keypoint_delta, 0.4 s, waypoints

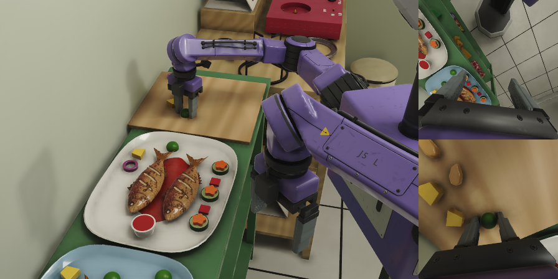R -74 818 1216, 0 100 0, 83 0 -56, 41. L 112 578 533, 0 100 0, 56 0 -83, 94. Base. Camera 844, 0 61 79, 100 0 0

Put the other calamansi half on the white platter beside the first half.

R500499500505500497495500503 L500500500 B500500500
